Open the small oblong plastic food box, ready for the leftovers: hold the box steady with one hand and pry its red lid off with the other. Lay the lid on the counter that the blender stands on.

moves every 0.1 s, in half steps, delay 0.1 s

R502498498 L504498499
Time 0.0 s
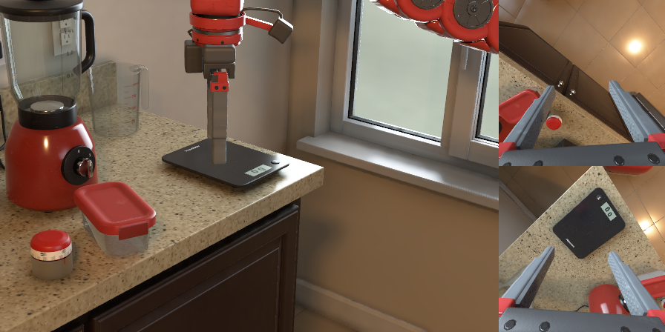C523 R492598650500600500511500401080e541536654 L489600507500600500511500401080e538538502

R502502498 L502502500
R502512498e494514497 L502512500e497510504
R504528501e496530497 L502528500e495528503
R504546501e496548497 L502546498e496548501
R502560500e496560497 L502560498e496560501
R502572498e496568497 L502572498e498568502
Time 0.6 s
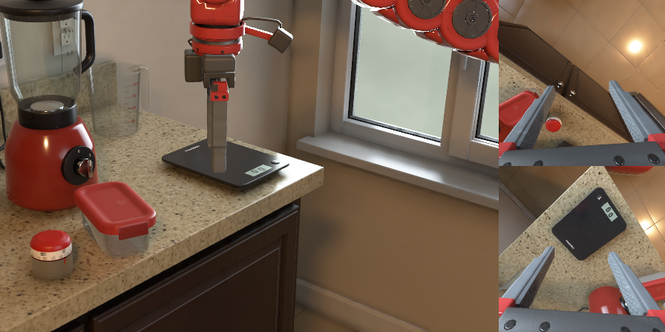C523 R492602650500600500511500401080e541540654 L489604507500600500511500401080e538542503

R502570498e496568497 L504570499e498566502
R504564499e496564497 L504566499e498562502
R504558499e496560497 L504558499e498558502
R504558499e496558497 L502556498e496558501
R502548498e496550497 L502548498e495548503
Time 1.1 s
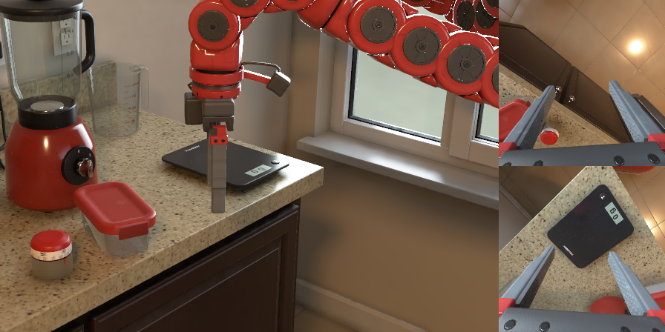C523 R492617650500600500511500401080e541554654 L489619507500600500511500401080e538556503

R502548498e496550497 L502548500e495548503
R502544498e496546497 L502544500e497544504
R504536499e494542497 L504536501e497538504
Le495524503
hold
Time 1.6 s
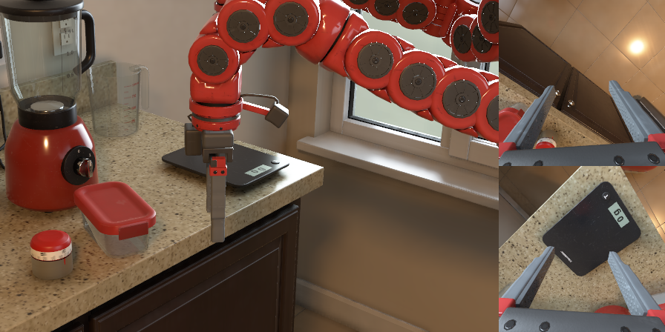C523 R492627650500600500511500401080e541564654 L489629507500600500511500401080e538567503

hold
hold
hold
L502500498
hold
R499502494498502502460 L502502502504496501500
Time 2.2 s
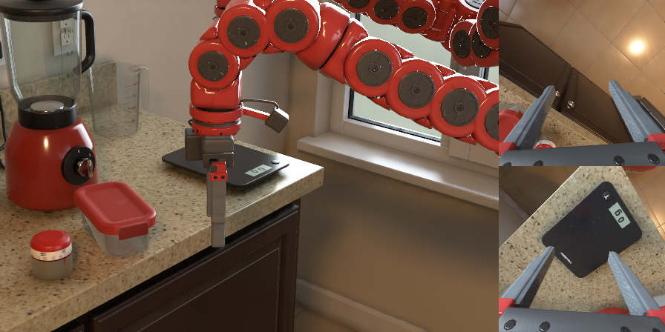C523 R492628650500600500511500401080e541565654 L489630507500600500511500401080e538568503

R497506483493504505500 L502506509510488500500
R491512472486508508500 L503514517516478499500
R487518461480512510500 L502520523523470498500e498510477
R483522452475514511500 L501524527527464497500e501502472
R482524448473516513500 L501524527529462498500e505510466
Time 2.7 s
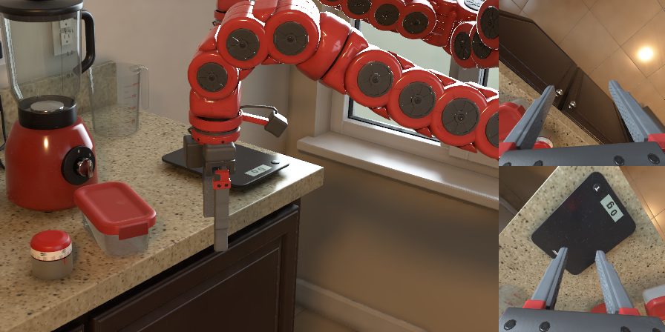C523 R490631645496600492506492400040e541569655 L489633510500600509523509403080e538571500

R480522445471516515500 L500520529531462496500e505520464
R479522443471516515500 L499520528531462496500
R477522442471516515500 L496520530531460496500
R472520444471516515500 L494520529531460496500
R472518444469516512500 L495518527530462494500
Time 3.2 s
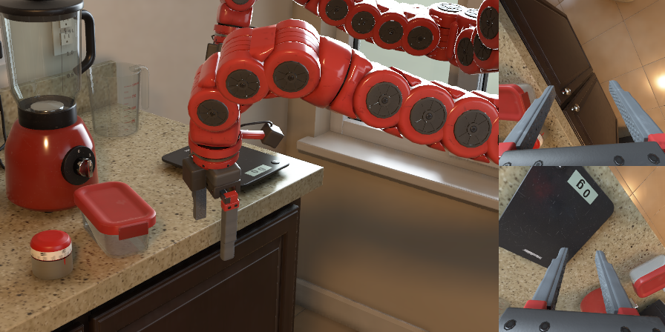C523 R485636634485595474496473404040e544580657 L488638516498595530549527417080e539575494

R471516441469516512500 L493516527530462494500
R468514443469516512500e500572482 L493516527532462494500e506574479
R468514443469518512500e498584467 L491518527532462494500e510580480
R468516443469518512500e496592456 L489518526532462494500e509576483
R469516441469518512500e496588448 L489518526532462492500e513564484
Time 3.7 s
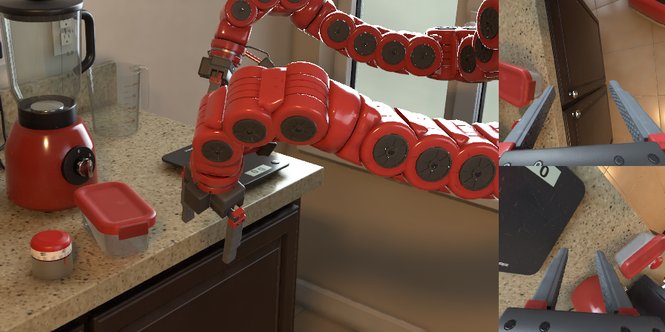C523 R479639622474586457488453413040e544593654 L486641522491587548570540441080e541587488

R468516443469518512500e498582447 L489516526532462492500e513564486
R468512443471518513500e498576438 L489514526533462490500
R470512443471518511500e496572436 L485512526530462492500
R470510443471518511500e497570432 L483512523530462492500
R473512442471520511500e496570428 L483512525530464492500
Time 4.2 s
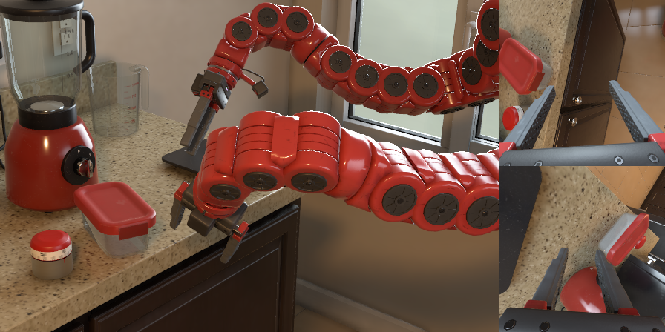C523 R472642610461573444483434427040e544609643 L483645527481576563585544472080e544600486

R474512444471520511500e502572429 L485512526533464490500
R477510442473520511500e506566428 L483514523533464490500
R479508443473522511500e510566427 L482510521533462490500
R483506444475522511500 L481510523531462490500
R487506442475522511500 L481510523531462490500
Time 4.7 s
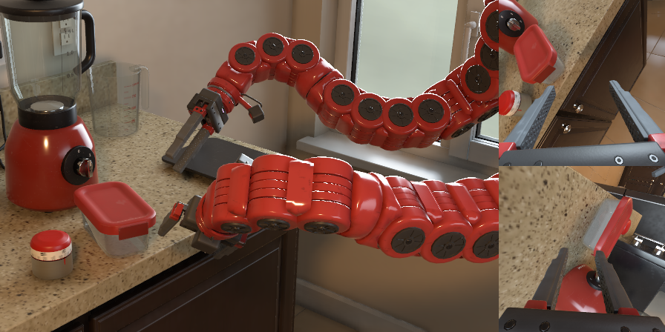C523 R467645599448557437479420444040e545623628 L478648532469562572591540505080e548613488

R490504445475524511500 L481512523531464490500
R494504446476524510500e533560423 L480512520531464490500e515540519
R501500445478526510500e540560420 L480510520533464490500e523558541
R507498444478526510500e547552415 L480510519531462488500
R511496445477528512500 L482512521531462488500
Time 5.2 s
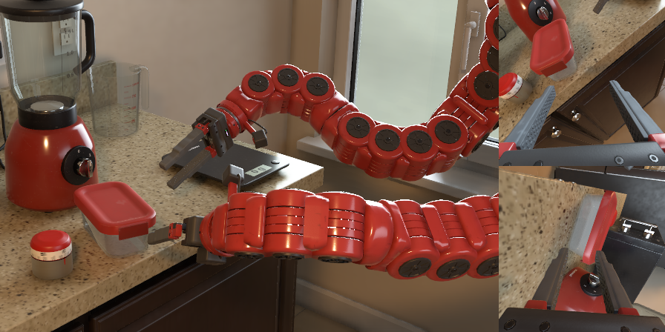C523 R465646587434543438477410463040e551634612 L474651536454549574589528536080e553625494

R513496445478528510500 L480514520531462488500
R516494450480528510500e561532416 L480510520531464490500
R516496452482526509500e559532426 L480512519531464488500
R516494460484524509500e555526435 L481508515527466489500
R515494466486520508500e548518444 L485510513522470490500
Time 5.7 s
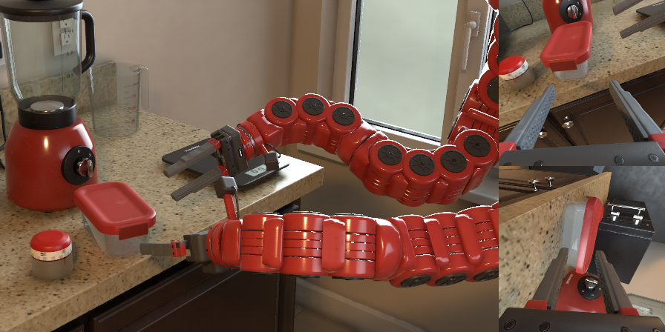C523 R468645577421529447477405481040e563641594 L469653540439538570578509562080e557636506

R511494474489516506500 L490506510516478493500
hold
L497498504504494499500
hold
hold
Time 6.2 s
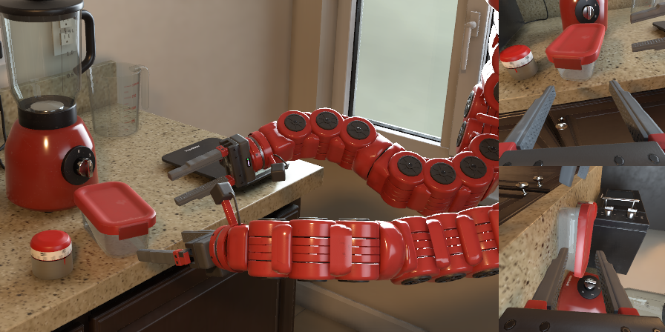C523 R469645573416524452479403488040e570643586 L467655541433535565570500572080e559640514

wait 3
R504496503 L504496503
hold
L504494503
hold
R502496500
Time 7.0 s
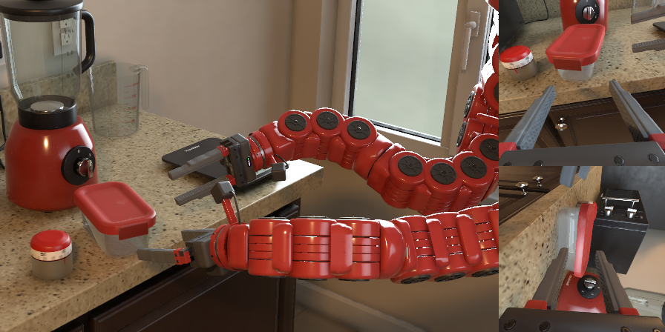C523 R469645573416524452479403488040e571643586 L468654542433535565570500572080e560640515

hold
hold
R489502496
R476506489
R461512482 L502498500
R454512477
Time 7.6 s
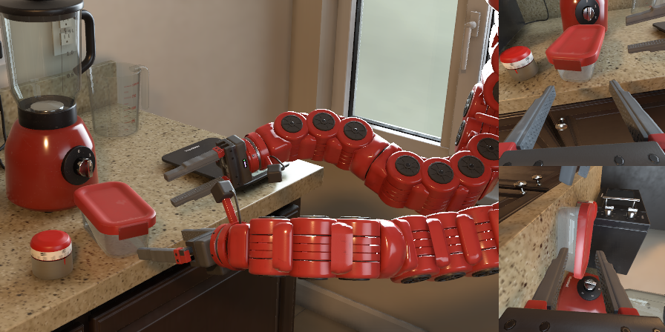C523 R467646572416524452479403488040e569643586 L468654542433535565570500572080e559640515

R451510478502502500500
R458510477
R467508483
R477508483
R485500491
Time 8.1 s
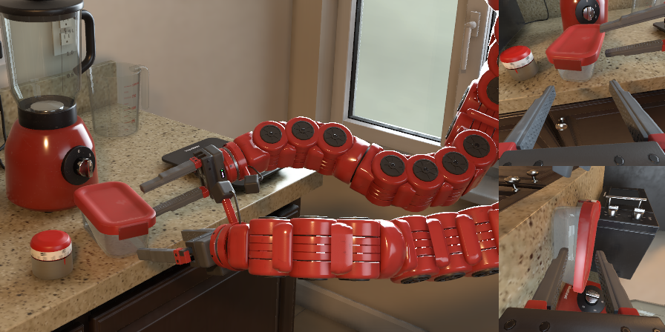C523 R458649567416525453478403487040e563644588 L468654541433535565570500572080e560640515

R493498496
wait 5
R502496498
hold
hold
hold
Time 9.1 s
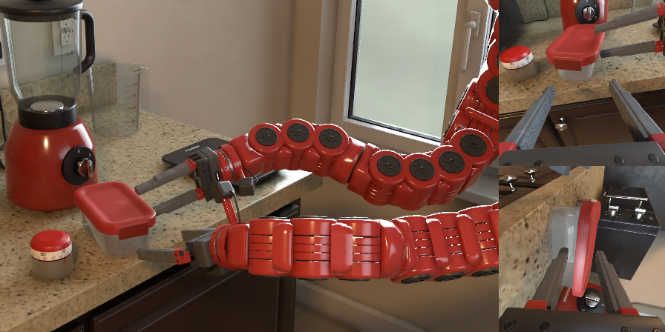C523 R456649566415525453479403488040e562644589 L468654541433535565570500572080e560640515

R502496500500500500460
hold
hold
hold
hold
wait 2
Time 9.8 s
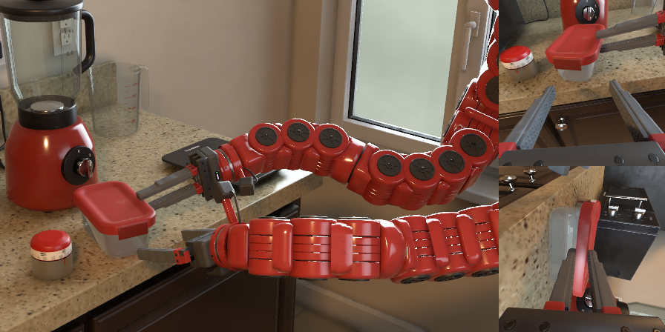C523 R456649566415525453479403488017e562644589 L468654541433535565570500572080e560640515

R502498500
R502498500500498500500
R502498502500492500500
R499498504500486500500
R498498508500478500500
R498498512500472500500
R499498516500470498500
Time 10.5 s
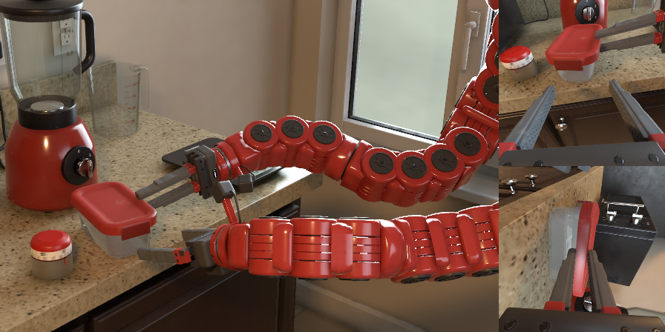C523 R455648566419524446480403487016e559644593 L468654542433535565570500572080e560640515

R499500516500470498500
R499500514502474498500
R500500512502478498500
hold
hold
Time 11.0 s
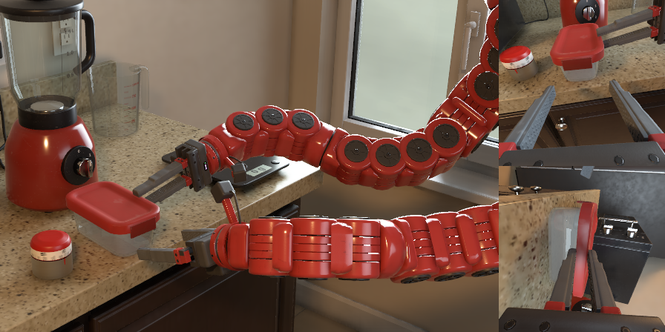C523 R455648568431523431483403484016e551643607 L468654542433535565570500572080e560640515

hold
hold
R504502503502500498523 L492504509
L482510521500502500500
L471516533
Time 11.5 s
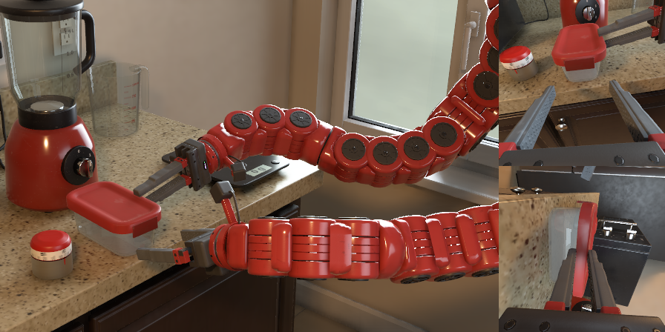C523 R455648569432523430484403484018e550643610 L467655542433535565570500572080e559640515

L464520540502502500500
L459520545502502502500
L456520548
L455518550500500500500
L456512548
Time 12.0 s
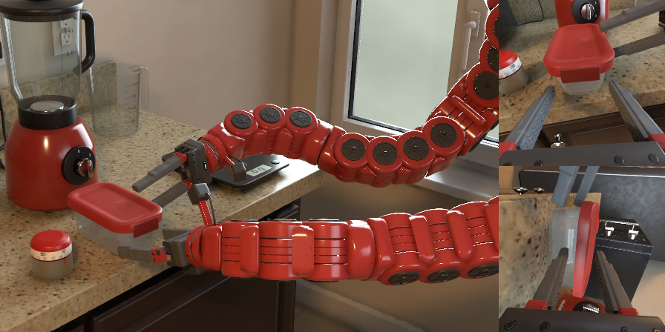C523 R455649569432524431483403483039e550643610 L458659551434533567572500570080e554637510

L459508541
R502496500 L466502538
L470498529
L479498524
L489496516
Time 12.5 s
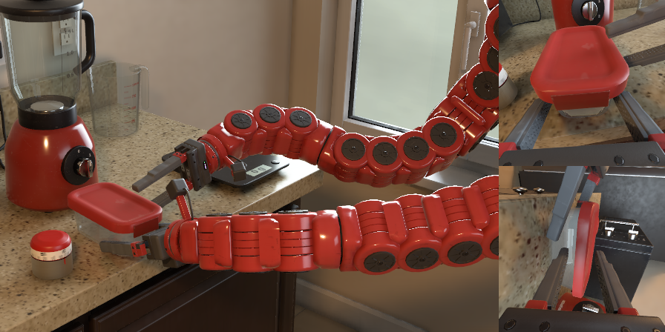C523 R455649569432524431483403483039e550643609 L450660559434534567571500570080e546632509

hold
hold
hold
L502498500
hold
hold
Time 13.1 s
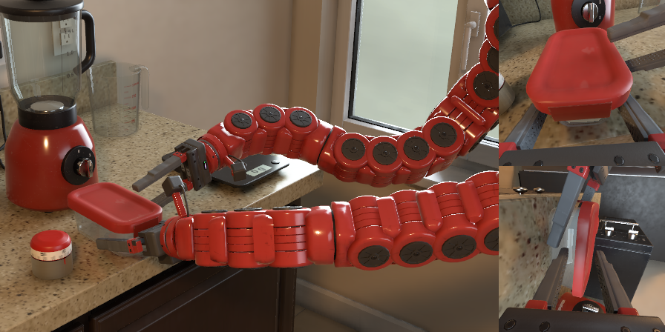C523 R455649569432524431483403483039e550643609 L449660560434534567571500570080e544631510

hold
L504496501500500500460
R504498501 L504496501500500500460
R504498501500502500500 L504496501500500500460
L504498501500500500490
L504498501500500500490
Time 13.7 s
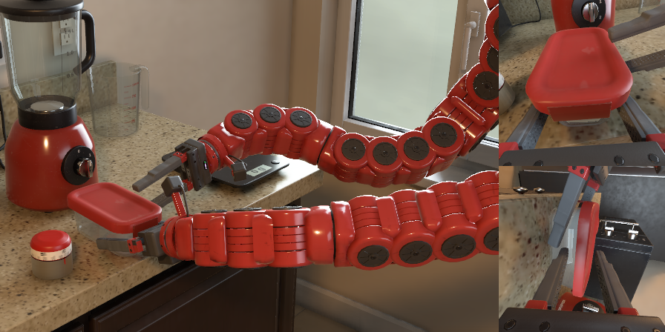C523 R455649569432524431483403483039e550643609 L448660560434534567571500571077e544631510

L504498501500500500490
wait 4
R504496501
hold
hold
hold
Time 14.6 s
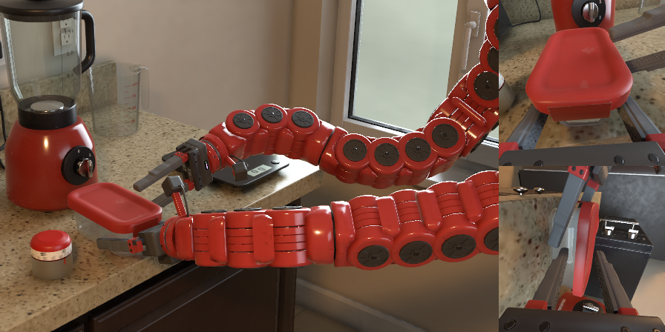C523 R455649569432525431483403483039e550643609 L448660560434534567571500571077e544631510

R502498500500500502461
hold
hold
hold
hold
hold
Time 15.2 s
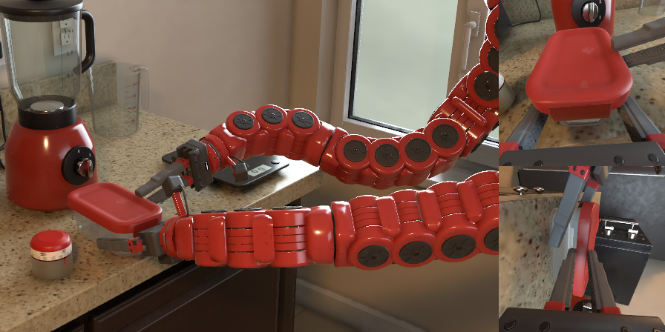C523 R455649569431524431483403483016e551643609 L448660560434534567571500571077e544631510

R502496500
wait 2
R502494500
R502492500502500498500
R502490500
R502488500
R502490500 L502498498
R500486498
R500484498
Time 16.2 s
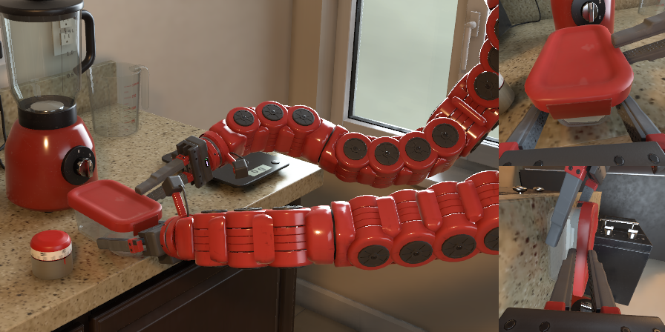C523 R455648569432525432482403482016e550642608 L449660560434534567571500570077e544631510

R500480498498500502500
R500478498497500504500
R498472498495500503500
R500464498495500505500
R500458498
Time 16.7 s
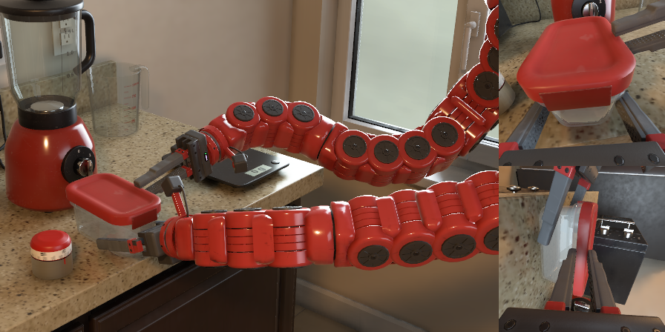C523 R455644569431524431483403483016e550641608 L448660560434534567571500570077e544631510

R502468498
R502480498
hold
hold
hold
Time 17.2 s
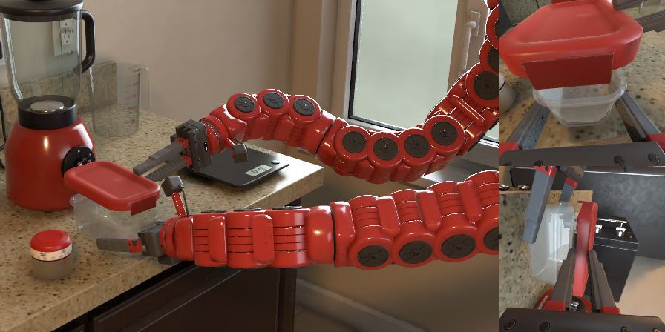C523 R455639569431521431485402485016e549639608 L448660560434534567571500571077e544631510

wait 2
R520498512
R540498524
R563500541502498498500
R579500556503498496500
R586504570505498495500
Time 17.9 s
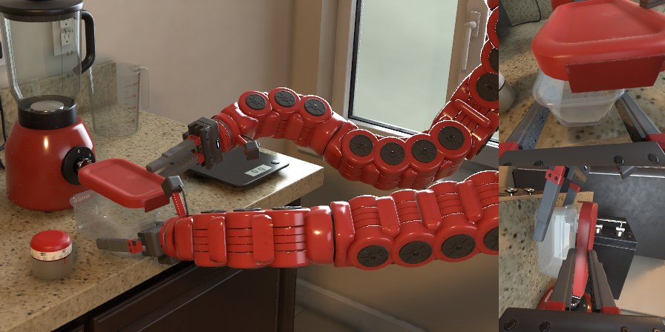C523 R462639573431522431485402484016e553640607 L448660560434534567571500570077e544631510

R581510583507496493500
R551526594508496489500
R516542597511496488500
R495560578510496490500
R494574550510498492500
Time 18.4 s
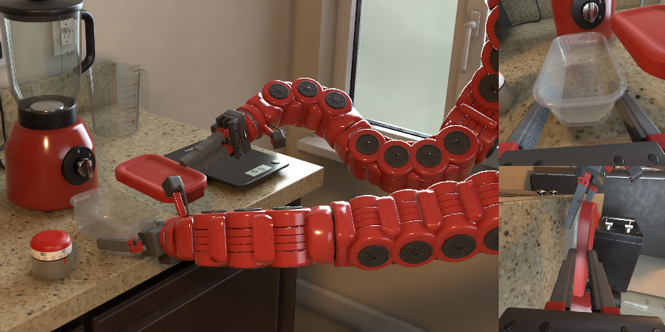C523 R472644591434530431479405479016e558643613 L449660560434534567571500571077e544631510

R500570522507500493500
R503556507
R502534500
hold
hold
